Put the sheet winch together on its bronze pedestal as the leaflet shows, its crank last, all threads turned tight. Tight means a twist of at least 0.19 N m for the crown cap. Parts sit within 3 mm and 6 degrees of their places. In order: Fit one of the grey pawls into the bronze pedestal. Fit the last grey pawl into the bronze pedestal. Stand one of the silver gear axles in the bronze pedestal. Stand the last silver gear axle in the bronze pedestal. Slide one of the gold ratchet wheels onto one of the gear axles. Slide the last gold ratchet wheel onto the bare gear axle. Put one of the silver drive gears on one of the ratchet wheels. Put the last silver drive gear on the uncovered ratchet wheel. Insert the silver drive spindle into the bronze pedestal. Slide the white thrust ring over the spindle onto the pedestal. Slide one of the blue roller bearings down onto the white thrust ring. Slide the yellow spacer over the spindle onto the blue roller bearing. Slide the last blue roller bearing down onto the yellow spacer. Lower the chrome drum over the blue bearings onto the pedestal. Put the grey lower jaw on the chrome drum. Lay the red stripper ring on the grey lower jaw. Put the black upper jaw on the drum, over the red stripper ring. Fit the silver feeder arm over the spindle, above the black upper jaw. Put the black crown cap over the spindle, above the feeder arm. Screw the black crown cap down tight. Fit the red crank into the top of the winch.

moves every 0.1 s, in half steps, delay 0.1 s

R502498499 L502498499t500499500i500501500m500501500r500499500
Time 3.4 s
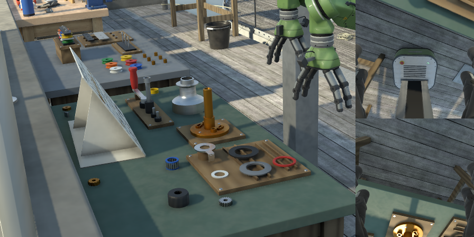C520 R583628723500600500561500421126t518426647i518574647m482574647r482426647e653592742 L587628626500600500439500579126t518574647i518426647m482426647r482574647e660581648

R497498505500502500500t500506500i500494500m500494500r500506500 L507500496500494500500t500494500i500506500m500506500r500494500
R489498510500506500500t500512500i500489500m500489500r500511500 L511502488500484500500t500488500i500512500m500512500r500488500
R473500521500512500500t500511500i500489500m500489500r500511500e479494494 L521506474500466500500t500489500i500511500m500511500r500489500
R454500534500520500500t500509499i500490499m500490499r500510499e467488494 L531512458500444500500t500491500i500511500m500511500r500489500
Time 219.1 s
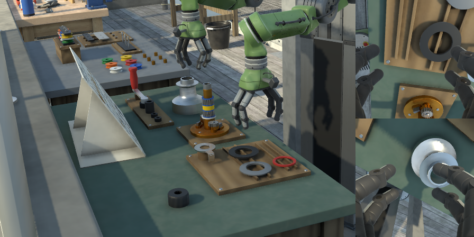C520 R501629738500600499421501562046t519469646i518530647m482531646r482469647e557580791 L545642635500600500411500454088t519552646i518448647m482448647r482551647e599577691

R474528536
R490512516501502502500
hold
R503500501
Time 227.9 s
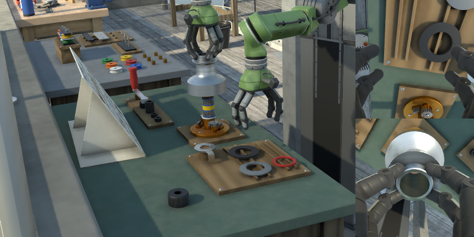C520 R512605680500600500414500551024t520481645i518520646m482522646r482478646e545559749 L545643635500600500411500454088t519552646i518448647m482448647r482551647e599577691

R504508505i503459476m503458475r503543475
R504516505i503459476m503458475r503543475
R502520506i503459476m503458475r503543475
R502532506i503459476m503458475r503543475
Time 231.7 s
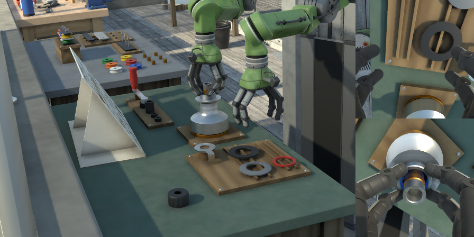C520 R512634681499600497414501551020t521484644i518520645m482520645r482478646e546575751 L545642635500600500411500454088t519552646i518448647m482448647r482551647e598577690

R499502504
R501500504t498523488i500461477r500541477
R502500506t499515493i500471485m500470485r500531485
R502500506t499499500i500492497m500491497r500510497
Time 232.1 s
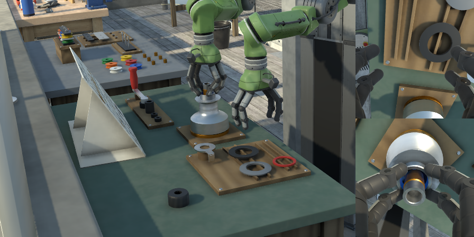C520 R512634680500600499414501551019t521484644i518519645m482520645r482478646e546574751 L545642635500600500411500454088t519552646i518448647m482448647r482551647e599577691

Rt499487503i500508501m500508501r500494501
Rt498485503i500512501m500511501r500491501
Rt498486503i500513502m500513502r500490501
Rt499495501i500506501m500507501
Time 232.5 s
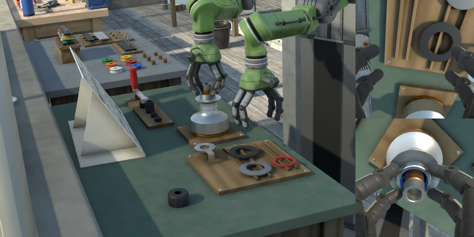C520 R512634680500600500414501551043t519470647i518529647m482529646r482471647e546574750 L545642635500600500411500454088t519552646i518448647m482448647r482551647e599577691

Rt499500500m500501500r500498500
R502500506r500501500
hold
hold
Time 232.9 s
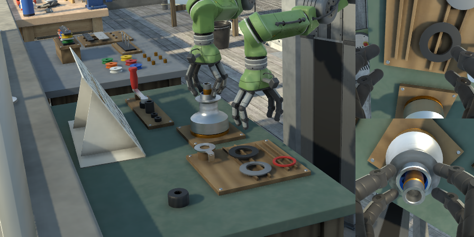C520 R512634681500600500414500551045t518470647i518531647m482531647r482469647e546574751 L545642635500600500411500454088t519552646i518448647m482448647r482551647e599577691

hold
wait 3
R501500502
hold
R501500502
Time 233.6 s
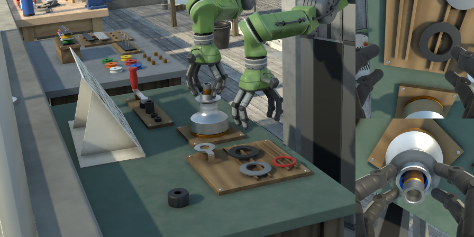C520 R512634680500600500414500551045t518470647i518531647m482530647r482470647e546574750 L545643635500600500411500454088t519552646i518448647m482448647r482551647e599577691

hold
hold
R499494504
R499486504
R501472504
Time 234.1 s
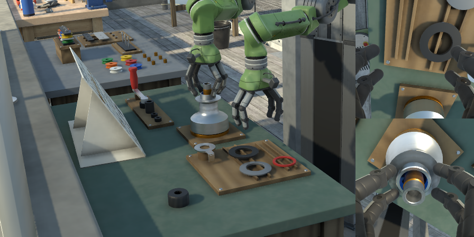C520 R512633680500600500414500551045t518470647i518531647m482530647r482470647e546573750 L545643635500600500411500454088t519552646i518448647m482448647r482551647e599577691

R501462504t500503500i500496500m500497500r500503500
R501450502t500505500i500494500m500495500r500505500
R499446504t500505500m500495500r500505500
R499450515500510500500t500504500i500495500m500495500r500505500
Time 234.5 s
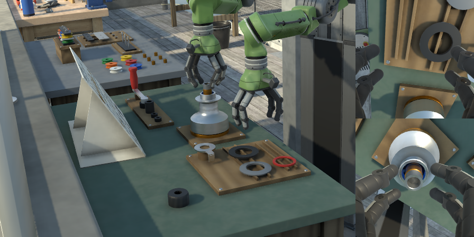C520 R512624680500600500414500551036t518474647i518526647m482526647r482474647e546570750 L545643635500600500411500454088t519552646i518448647m482448647r482551647e599577691

R497462530500524500500t500505499i500492498m500493499r500508498
R492478553500544500500t500515495i500478492m500479493r500521492
R487488576500562500500t501500500i500501500m500499500r500499500
R482498600502582499500t500496501i500507502m500505502r500494502
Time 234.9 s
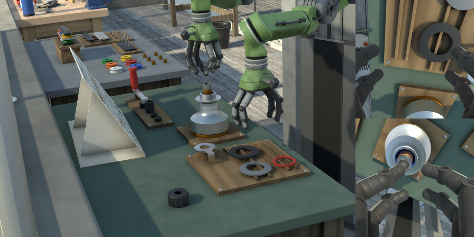C520 R510618690500600499432501573012t518484644i518512643m482513643r482487643e547572758 L545643635500600500411500454088t519552646i518448647m482448647r482551647e599577691

R481506616502598499500
R479520623502606499500m500505501
R480532624502606499500
R478548625502606499500
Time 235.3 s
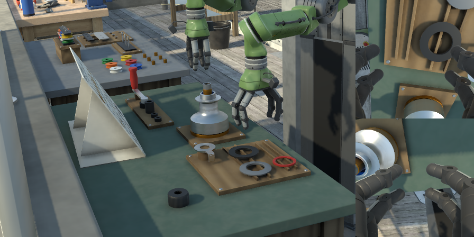C520 R507622714500600499498501600030t518477646i518523646m482523646r482478646e551581775 L545642635500600500411500454088t519552646i518448647m482448647r482551647e599577691

R477562623502606499500
R480570624502608499500
R480572624502608499500
R480574624502606499500
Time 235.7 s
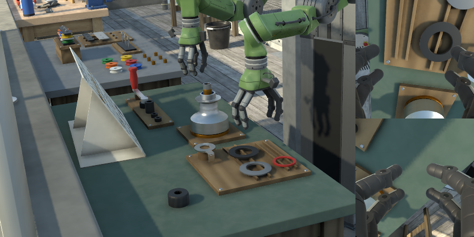C520 R502635739499600499568501573030t518477646i518523646m482523646r482478646e557593790 L545642635500600500411500454088t519552646i518448647m482448647r482551647e599577691

R480572620502602499500
R482562605502590499500e531526538
R484550587502576499500e526518527 Le497496499
R491536562502554499500
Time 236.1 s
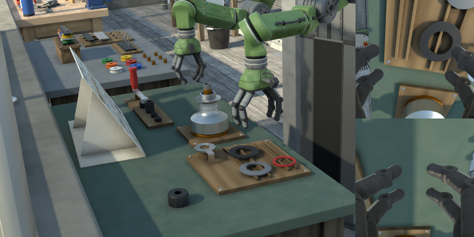C520 R498648761500600499599500517030t518477646i518523646m482523646r482478646e564600799 L545642635500600500411500454088t519552646i518448647m482448647r482551647e599577691

R495522537503532501500
R497508518503514501500
hold
R503500501
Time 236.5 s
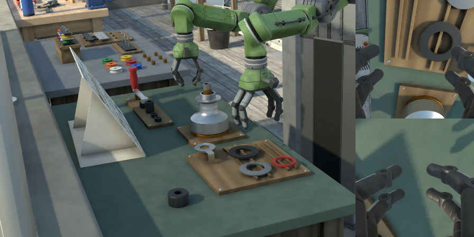C520 R498651766500600500600500502030t518477646i518523646m482523646r482478646e566601800 L545643635500600500411500454088t519552646i518448647m482448647r482551647e599577691

R503500501500500500500
R503500501
B506503500
B517509500
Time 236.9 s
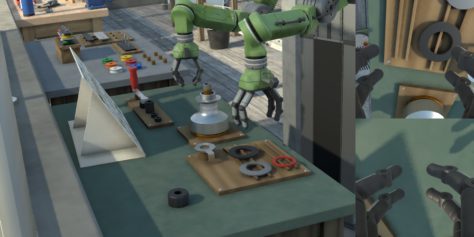C520 R498651766500600500600500502030t518477646i518523646m482523646r482478646e565601800 L545642635500600500411500454088t519552646i518448647m482448647r482551647e598577690

B530516500
B540522501
B547525501
B549525501
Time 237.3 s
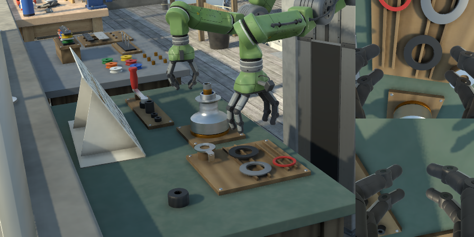C520 R491651750500600500600500502030t518477646i518523646m482523646r482478646e558601784 L538642619500600499411500454088t519552646i518448647m482448647r482551647e591577674

B545523501
B538520501
B528515500
B515508500
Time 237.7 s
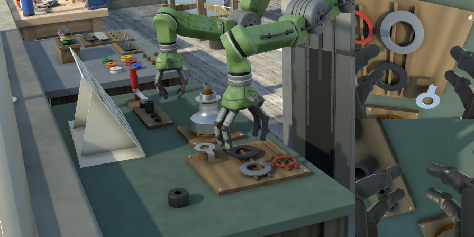C520 R482651731500600501600500502030t518477646i518523646m482523646r482478646e551601767 L530643600500600500411500454088t519552646i518448647m482448647r482551647e584577658

hold
hold
hold
hold
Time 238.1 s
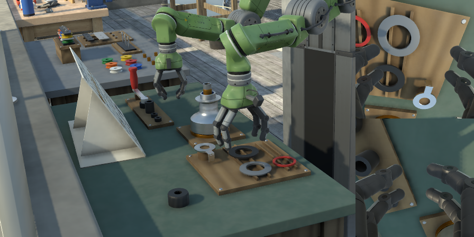C520 R483650732500600500600500502030t518477646i518523646m482523646r482478646e551601766 L531642601500600500411500454088t519552646i518448647m482448647r482551647e584577657

R496502495500500500500
hold
hold
hold
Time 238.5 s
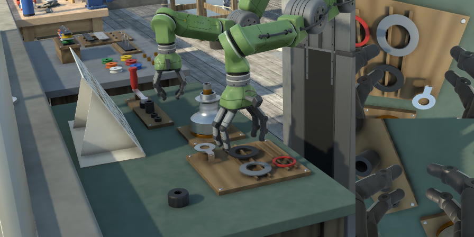C520 R482651731500600500600500502030t518477646i518523646m482523646r482478646e550601766 L530643600500600500411500454088t519552646i518448647m482448647r482551647e583577656

hold
hold
L509510503500504500500
L518526503500508500500
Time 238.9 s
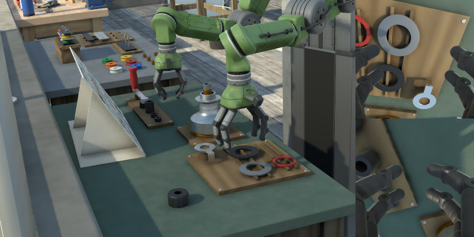C520 R482651732500600500600500502030t518477646i518523646m482523646r482478646e550601766 L531643601500600500411500455088t519552646i518448647m482448647r482551647e584577657

L531548505500514500500
L540558506500518500500
L537554509500516500500r500501500
L525534506500512500500
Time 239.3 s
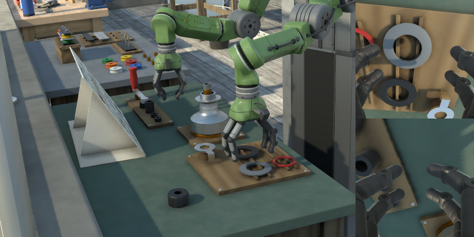C520 R482651731500600500600500502030t518477646i518523646m482523646r482478646e550601766 L537654601500600500406500465088t519552646i518448647m482448647r482551647e588582659

L514516504
hold
hold
hold
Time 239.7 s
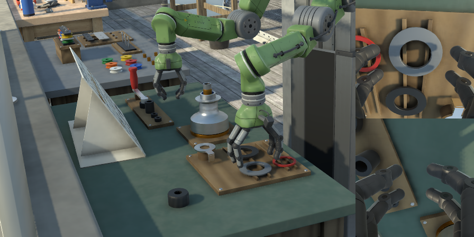C520 R482651731500600500600500502030t518477646i518523646m482523646r482478646e550601766 L539656602500600500406500467088t519552646i518448647m482448647r482552647e589583659

L501498502
hold
L501498502
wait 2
L501506502
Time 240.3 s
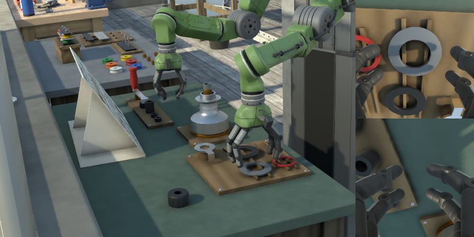C520 R482651731500600500600500502030t518477646i518523646m482523646r482478646e550601766 L539656602500600500406500467088t519552646i518448647m482448647r482552647e589583659

L501516502
L501524502
L501526502
L501524502
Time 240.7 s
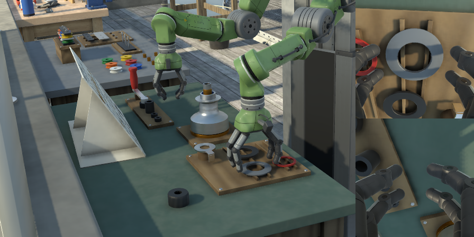C520 R482651731500600500600500502030t518477646i518523646m482523646r482478646e550601766 L538661602501600500406501467088t519552646i518448647m482448647r482552647e588585659

L500516500499500503500
L503508501
hold
hold
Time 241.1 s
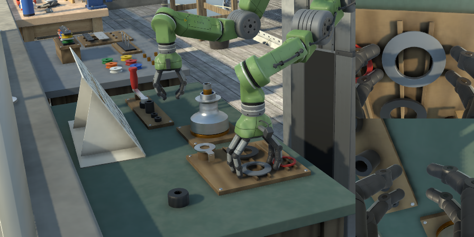C520 R482651731500600500600500502030t518477646i518523646m482523646r482478646e550601766 L539663602500600500406500467088t519552646i518448647m482448647r482552647e589586659

Lt500497500i500503500m500503500r500498500
Lt500491500i500508500m500508500r500493500
Lt500488500i500512500m500512500r500489500
Lt500495500i500505500m500505500r500495500
Lt499500500i500505500m500505500r500496500
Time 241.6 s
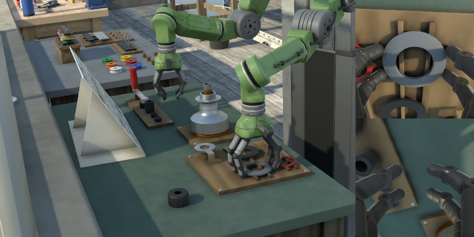C520 R482651731500600500600500502030t518477646i518523646m482523646r482478646e550601766 L539663602500600500406500467072t519544646i518456647m482456647r482544647e589586659

Lt500494500i500513499m500512499r500489499
Lt500488499i500520498m500520498r500481498
Lt500487499i500518498m500517498
hold
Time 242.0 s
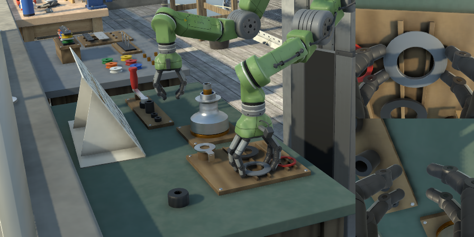C520 R482651731500600500600500502030t518477646i518523646m482523646r482478646e550601766 L539663602500600500406499467070t519544647i518458647m482458647r482543647e589586659

hold
L501492502
L499484504
L496470514500498500500
L492460528
L487444544500494500500
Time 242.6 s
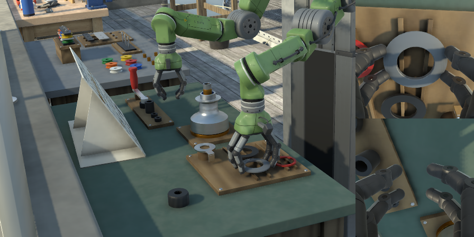C520 R482651731500600500600500502030t518477646i518523646m482523646r482478646e550601766 L538659603499600500406499466070t519544647i518458647m482458647r482543647e589585661

L480432561500492500500
L473422578500490500500
L469416592502488499500
L467414599502486499500
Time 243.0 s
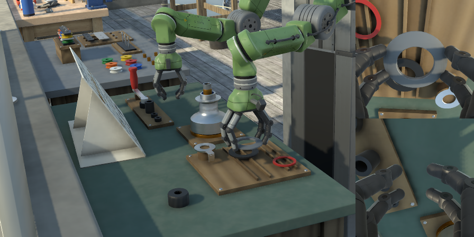C520 R482651731500600500600500502030t518477646i518523646m482523646r482478646e550601766 L533645617499600499408499461070t519544647i518458647m482458647r482543647e592582670

L465416600502486499500
L466418602502488499500
L466422602501488497500
L465430604502486499500
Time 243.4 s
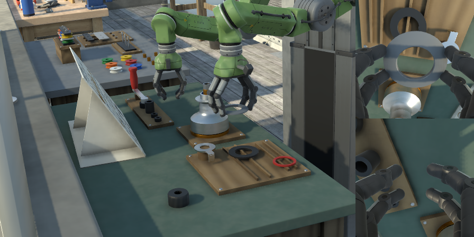C520 R482651731500600500600500502030t518477646i518523646m482523646r482478646e550601766 L526628638499600499412499453070t519544647i518458647m482458647r482543647e592577678

L464442602502486499500
L466456602504486499500
L466470602502486499500
L467486597502488499500
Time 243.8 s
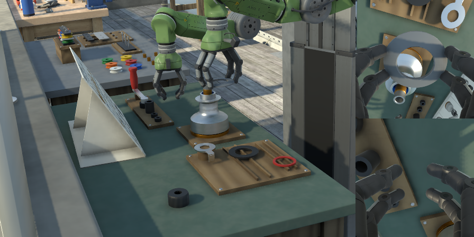C520 R482651731500600500600500502030t518477646i518523646m482523646r482478646e550601766 L519617659500600499417500444070t519544647i518458647m482458647r482543647e590574683

L470498590502488499500
L476512575503490501500
L481526559503492501500
L488542540
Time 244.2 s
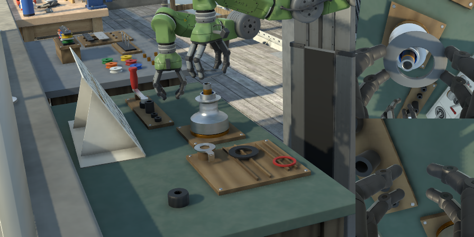C520 R482651732500600500600500502030t518477646i518523646m482523646r482478646e550601766 L513617676500600499422500438070t519544647i518458647m482458647r482543647e586576687

L494548525501496502500
L500550513
L501544504
L502530499
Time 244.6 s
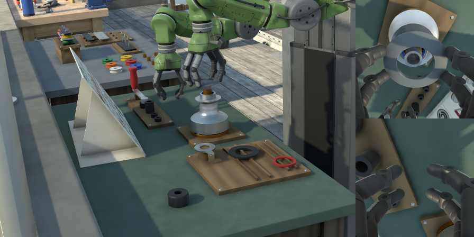C520 R482651732500600500600500502030t518477646i518523646m482523646r482478646e550601766 L511627681500600500423500436070t519544647i518458647m482458647r482543647e587582688

L502518499
hold
L504502499
hold
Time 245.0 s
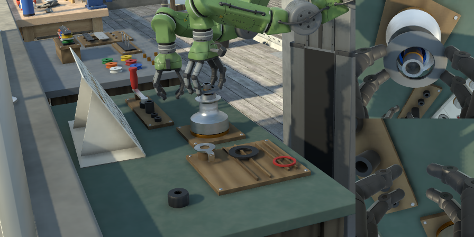C520 R482651732500600500600500502030t518477646i518523646m482523646r482478646e550601766 L511631681500600500423500436070t519544647i518458647m482458647r482543647e587584688

hold
hold
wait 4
L506502500
L509506501
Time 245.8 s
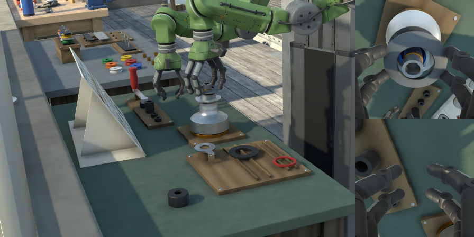C520 R482651732500600500600500502030t518477646i518523646m482523646r482478646e550601766 L512631681499600500423500436070t519544647i518458647m482458647r482543647e587584688

L509508501
L504508501
L503512501
L502518499
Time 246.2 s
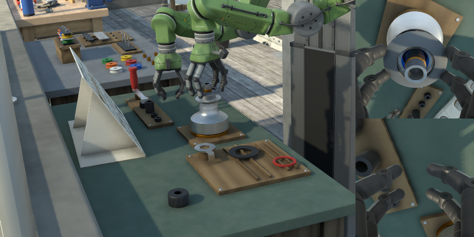C520 R482651732500600500600500502030t518477646i518523646m482523646r482478646e550601766 L512634681499600500423499436070t519544647i518458647m482458647r482543647e588585688

L502520499
L502518499
L503512501
hold
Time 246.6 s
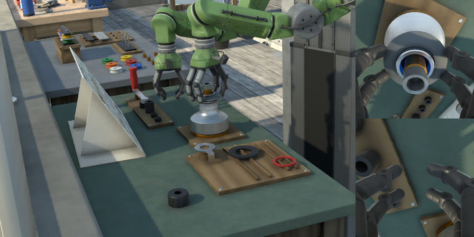C520 R482651731500600500600500502030t518477646i518523646m482523646r482478646e550601766 L512637681500600500423500436070t519544647i518458647m482458647r482543647e589587688

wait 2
Lt500494499i500509499m500508499r500491499
Lt500501500i500500501m500501500r500500501
Li500499500m500499500r500501500
Lt500501500i500499500m500499500r500501500
Lt500502500i500498500m500498500r500502500
Lt500503500i500498500m500497500r500502500
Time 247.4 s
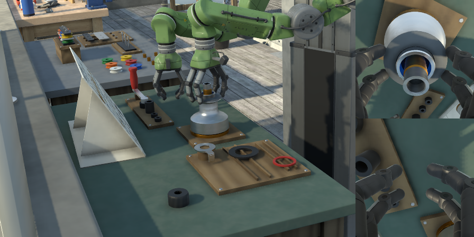C520 R482651732500600500600500502030t518477646i518523646m482523646r482478646e550601766 L512638681499600500423500436074t519546646i518456647m482456647r482545647e589587688

Lt500505500i500494500m500493500r500506500
Lt500503500r500504500
hold
hold
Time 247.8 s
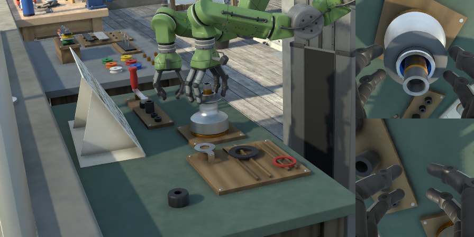C520 R482651732500600500600500502030t518477646i518523646m482523646r482478646e550601766 L512638681499600500423500436084t519550647i518450647m482450647r482550647e589587688

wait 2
L502494499
L502486499
L502476499
L504466499t500495500i500502500m500503500r500499500
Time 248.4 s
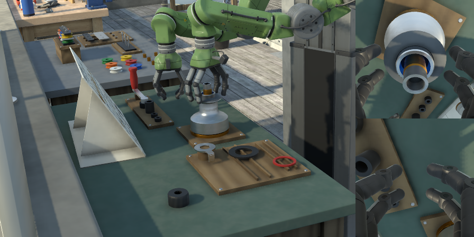C520 R482651732500600500600500502030t518477646i518523646m482523646r482478646e550601766 L512636681499600500423499436084t519550647i518450647m482450647r482550647e588586688

L506464494500498500500t500489500i500508500m500508500r500493500
L513466487500494500500t500487500i500511500m500512500r500489500
L525476469499484498500t500492500i500511500m500512500r500489500
L538484450500474500500i500505500m500505500r500490500
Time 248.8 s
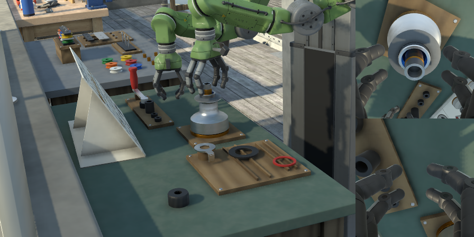C520 R482651732500600500600500502030t518477646i518523646m482523646r482478646e550601766 L514629679499600500425499433065t519539647i518458647m482458647r482542647e590583687

L554496426500464500500t500497500i500505500m500505500r500495500
L565502409500456500500r500497499e539502485
L570514399499450498500t500493499i500511498m500511498r500491498e539506485
L571524397499450498500t500498500i500503500m500502500r500497500e534512487
